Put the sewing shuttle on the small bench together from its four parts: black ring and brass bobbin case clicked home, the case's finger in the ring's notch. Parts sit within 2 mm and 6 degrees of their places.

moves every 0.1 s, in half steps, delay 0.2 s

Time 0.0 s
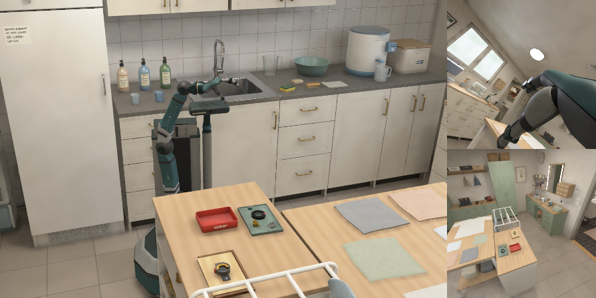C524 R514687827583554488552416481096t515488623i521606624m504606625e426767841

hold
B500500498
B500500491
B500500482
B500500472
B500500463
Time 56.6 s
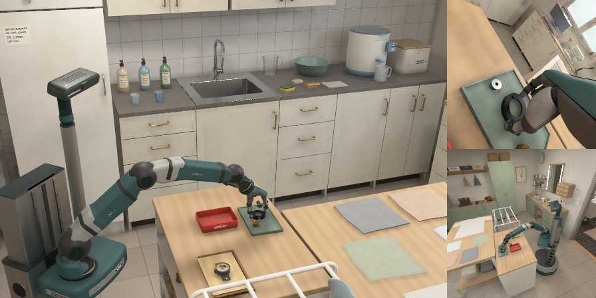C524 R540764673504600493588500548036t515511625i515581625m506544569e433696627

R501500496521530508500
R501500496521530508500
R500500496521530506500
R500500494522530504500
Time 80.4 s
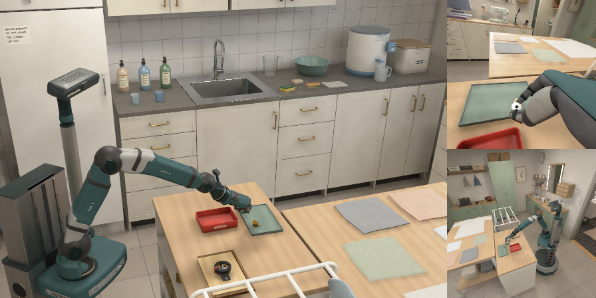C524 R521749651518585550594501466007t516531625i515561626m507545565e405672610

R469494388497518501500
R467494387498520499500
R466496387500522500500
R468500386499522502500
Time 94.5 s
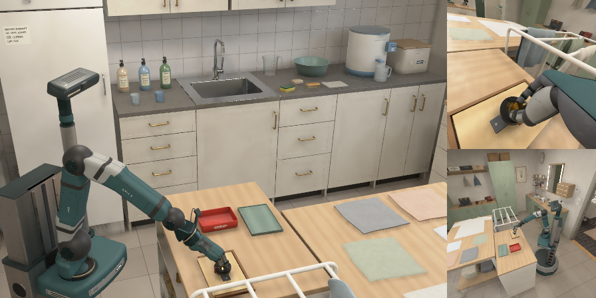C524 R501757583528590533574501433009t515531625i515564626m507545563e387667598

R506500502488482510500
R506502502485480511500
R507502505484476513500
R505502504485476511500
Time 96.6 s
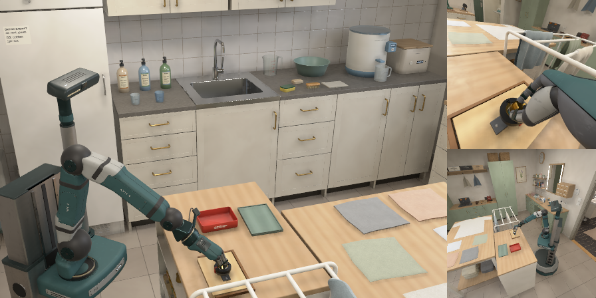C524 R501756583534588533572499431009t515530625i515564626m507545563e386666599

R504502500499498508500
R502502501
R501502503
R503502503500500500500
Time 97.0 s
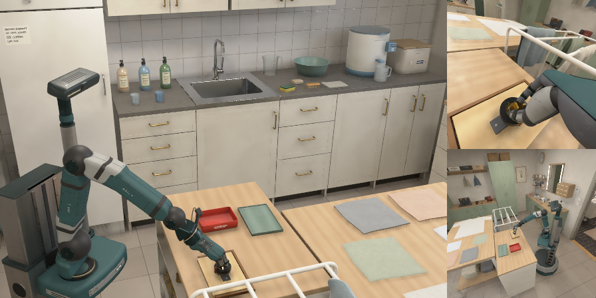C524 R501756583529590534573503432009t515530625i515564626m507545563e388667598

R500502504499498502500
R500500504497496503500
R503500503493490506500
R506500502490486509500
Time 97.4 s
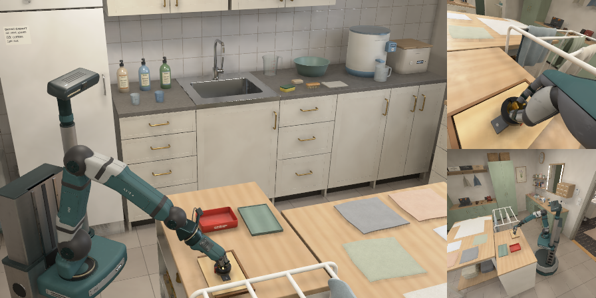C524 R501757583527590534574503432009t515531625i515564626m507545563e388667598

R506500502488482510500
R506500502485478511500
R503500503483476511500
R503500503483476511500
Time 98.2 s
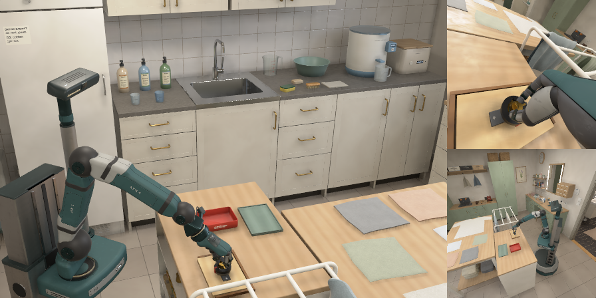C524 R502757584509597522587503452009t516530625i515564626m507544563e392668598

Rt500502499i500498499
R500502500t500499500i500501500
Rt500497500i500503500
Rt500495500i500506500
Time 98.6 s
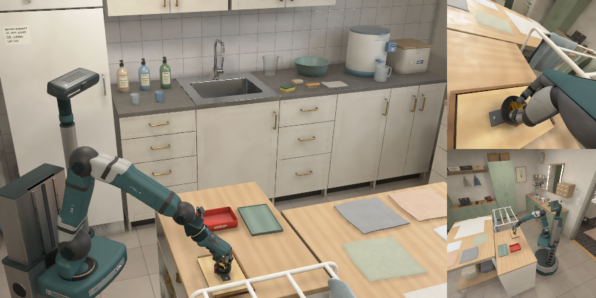C524 R502757584509597522587503452010t515529625i515564625m507544563e392668598

Rt500494500i500507500m500499505
Ri500507500m500498507
Ri500507501m499499509
Ri499507501
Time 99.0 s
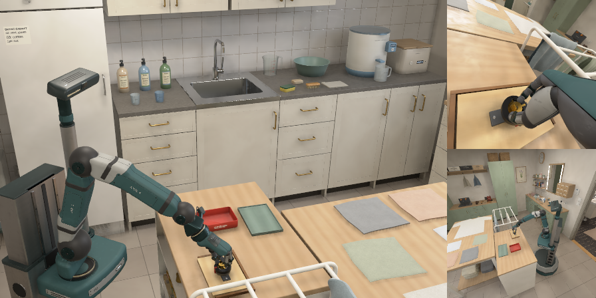C524 R502757584509597522587503452016t516524625i516567625m507543567e392668598

Rt500501500m500501504
hold
Rm500501502
hold
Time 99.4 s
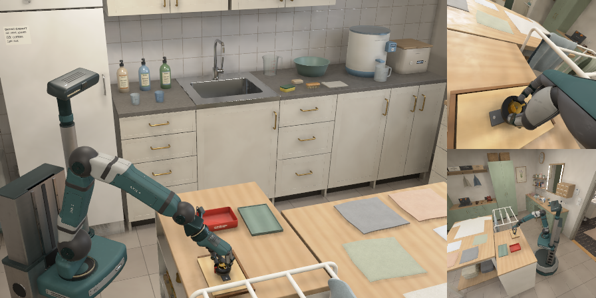C524 R502757584509597522587503452018t516524625i515570625m506544574e392668598

Rt499499500i499505501
R500496500i499506501
R500490500
R502482501t500499500i500502500
R498476499502502501500i500497499
R489476496505508504500i500496499
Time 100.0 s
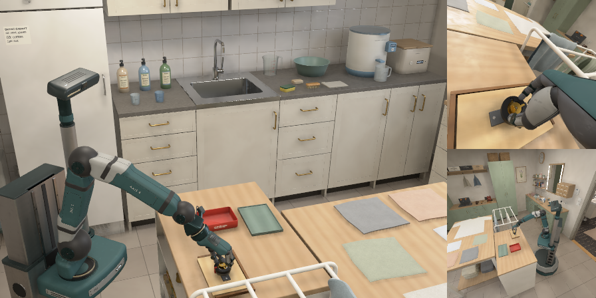C524 R502755584509597522587503452022t515523625i515576626m506544574e391667598

R476478491509512505500
R470488489511516506500i500498500
R470498489511516506500
R481504493507512505500
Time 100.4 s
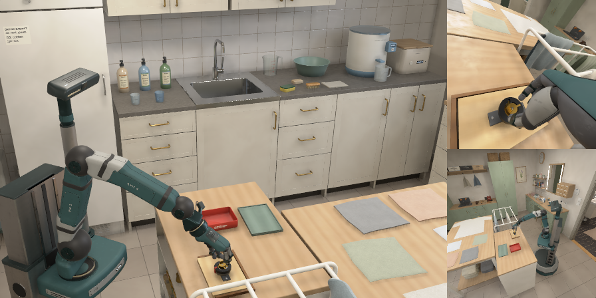C524 R498751583508596527583508445020t515523625i515572625m506544574e387667598

hold
hold
hold
R499512497
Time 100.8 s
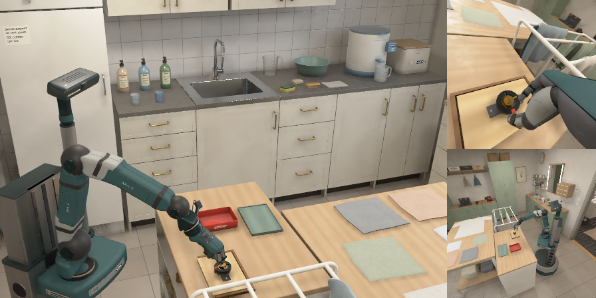C524 R496751582508595529580511441020t515523625i515572625m506544574e386666599

R499524497
R500528500
R500522500
R504510500
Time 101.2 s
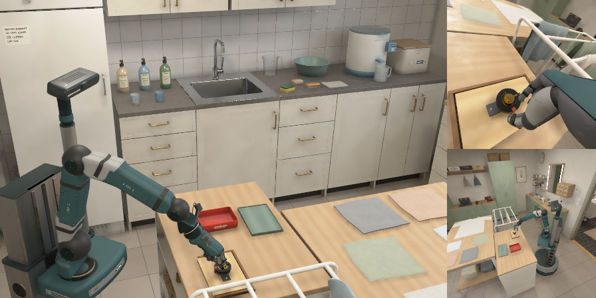C524 R496755582508595529580512441020t515523625i515572625m506544574e387667598

R511504498
R515502499
R515502501
R514500503500498500500
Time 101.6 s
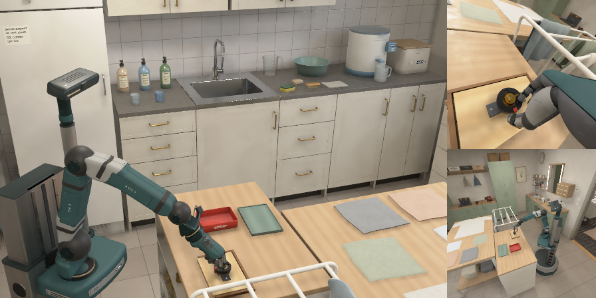C524 R497756581508595529580511441020t515523625i515570625m506544574e390667598

R513500505
R512502507500498500500
R512502509500498500500i500501500
R511500511500498500500
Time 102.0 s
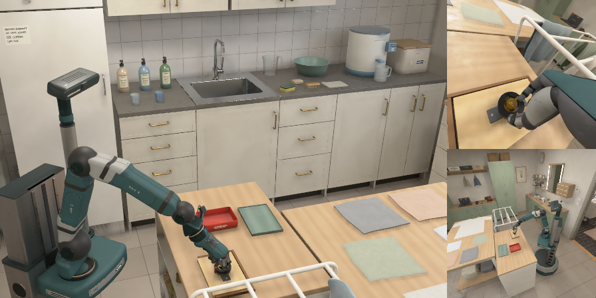C524 R500756582507595529581511442020t515523625i515570625m506544574e392668597

R508500512500498500500
R506500513500496500500i500502501
R505500515
R505502515
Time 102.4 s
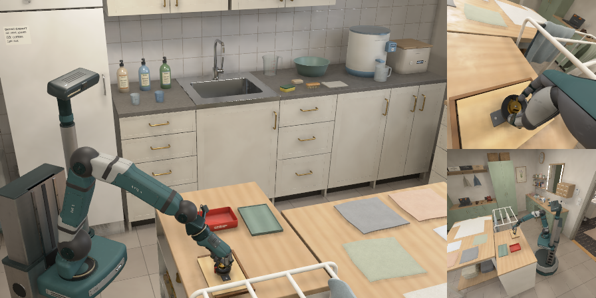C524 R502756584507595529582511444020t515523625i515571625m506544574e393668598

R503502514500498500500
R500502511500498500500
R500502506i500499500
R499496502
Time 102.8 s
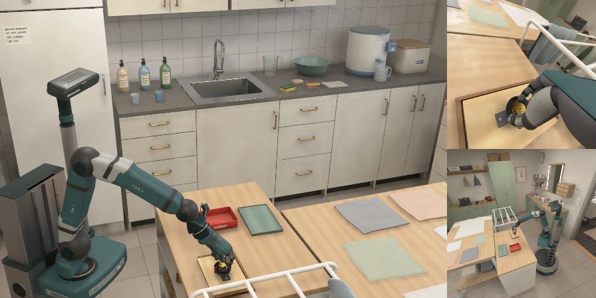C524 R502756586507595529583511445021t515523625i515573626m506544574e393668598

R500490500i500498499
R497484501
R493480502
R488482504
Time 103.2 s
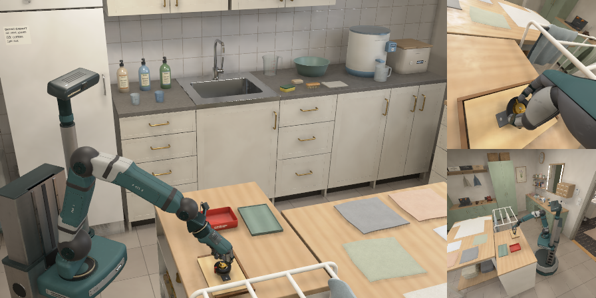C524 R502754587507595529583511445020t515523625i515571625m506544574e392668598

R483486504
R489492502
R496496500
hold
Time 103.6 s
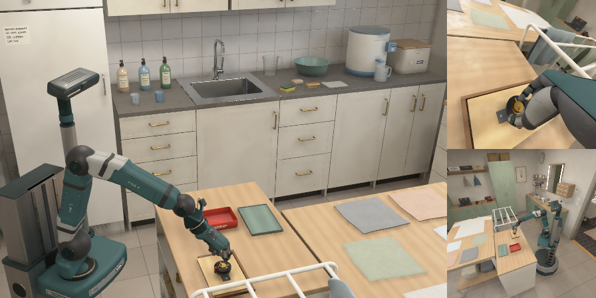C524 R499751587507595529583511445020t515523625i515571625m506544574e389667599

hold
R500508500
R500518500
R500522500
R498520499
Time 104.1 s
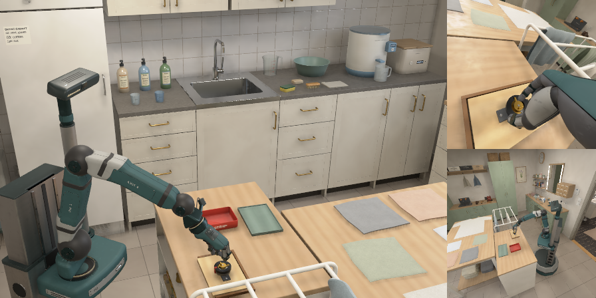C524 R499753587506595530583511445020t515523625i515571625m506544574e389667599

R498518499
R500518500
R500522500
R497528501
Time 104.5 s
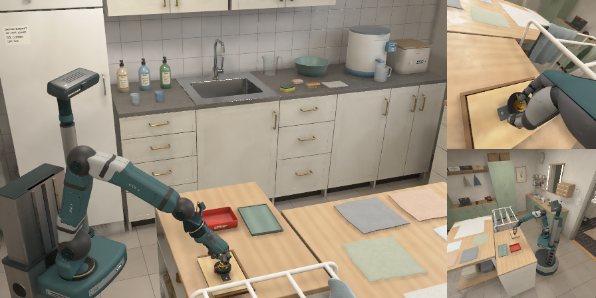C524 R499756587507595529583511445019t515523625i515570625m506544574e390667598

Ri499503502
Ri499505502
R496524505i498506502
Ri498507502
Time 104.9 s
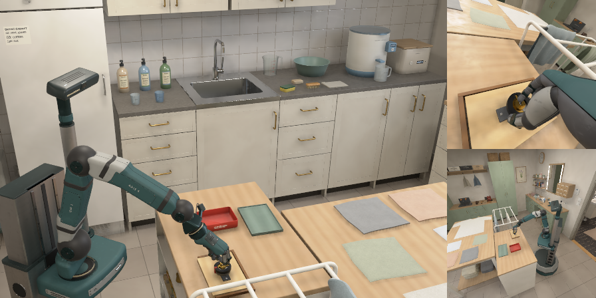C524 R500756587509595529583509445018t515523625i516567624m506544574e391667598

Ri498508502
Ri498509502
R496524505t500498500i497512502
R496516505i497513502
R498506506i497514502
R499496504
R499486502i498513501
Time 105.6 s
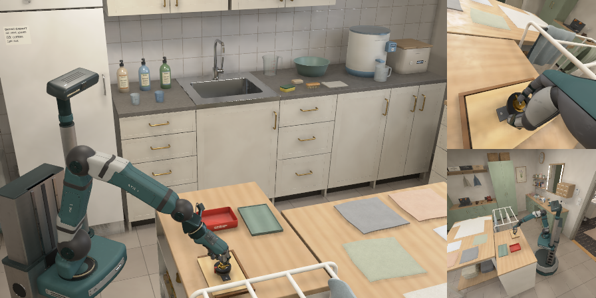C524 R499756587508595529583510445021t515521625i515570626m506544574e390667598

R502478501i498510500
R501476503i501497499
R499484502i501492499
R500494500i501492499
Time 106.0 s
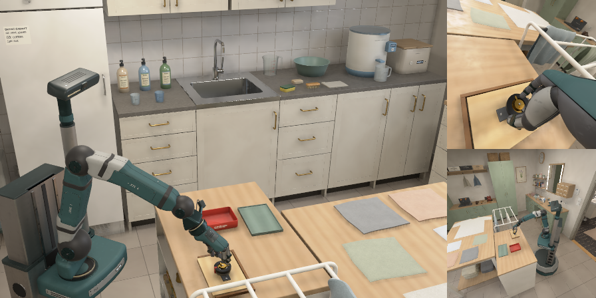C524 R499752587507595529583511445026t515521625i514579626m506544574e389667599

Ri501495499
hold
R501498498t500494500i500505500
R505480491502506494500t500485500i500515500
R511462481506514489500
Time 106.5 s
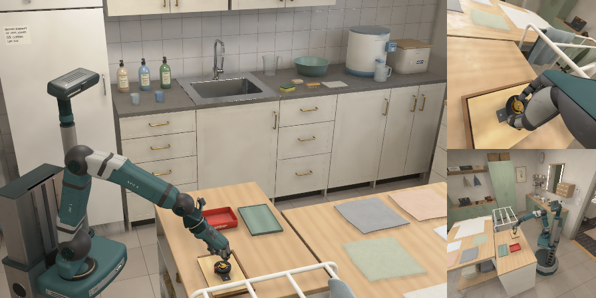C524 R499751587507595529583511445023t515520625i515573625m506544574e389667599

R515458471508522484500
R517466466511524481500
R520474463510526478500
R521478461511526476500
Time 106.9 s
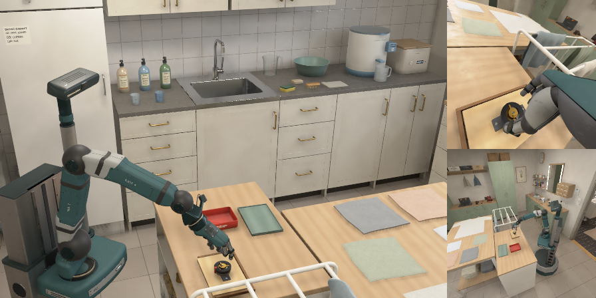C524 R502744583518593532577507437045t515506625i515587625m506544574e386666599

R521484461511524476500
R520486463510522478500
R512492474506514485500
R504498489
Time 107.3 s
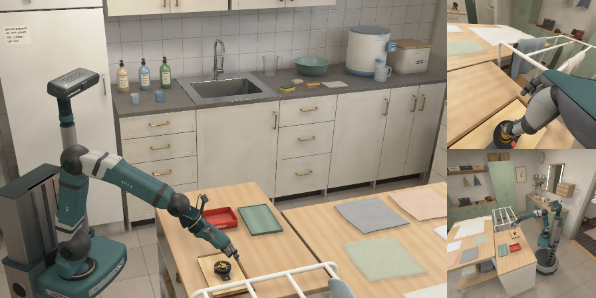C524 R508739575540585535564501423046t515505625i515588625m506544574e386666598

hold
R501500498
hold
hold
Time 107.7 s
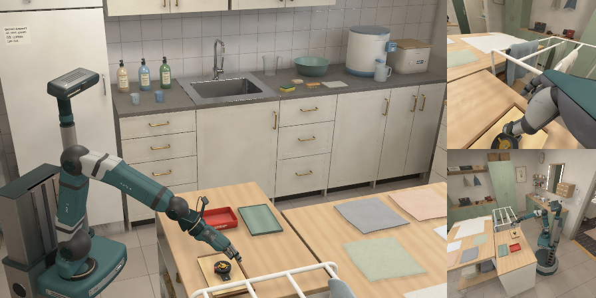C524 R509739574544583534562500422046t515505625i515588625m506544574e386666598

hold
hold
hold
hold
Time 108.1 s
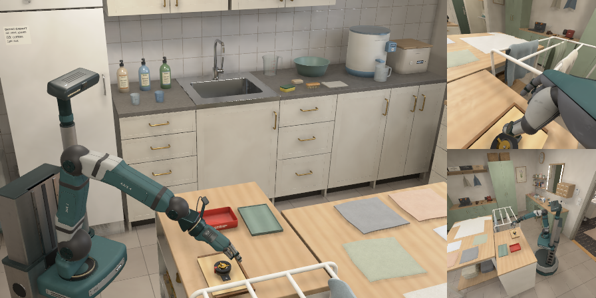C524 R509739573544583534562500422046t515505625i515588625m506544574e386666598

hold
hold
hold
hold
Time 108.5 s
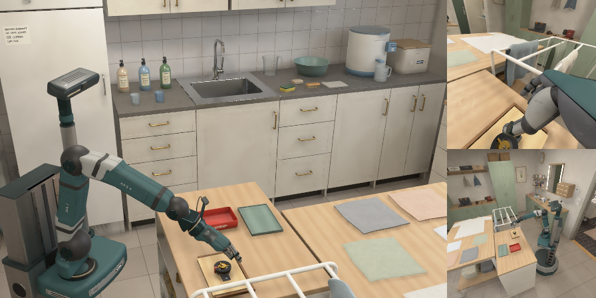C524 R509739573544583534562500422046t515505625i515588625m506544574e386666598

done
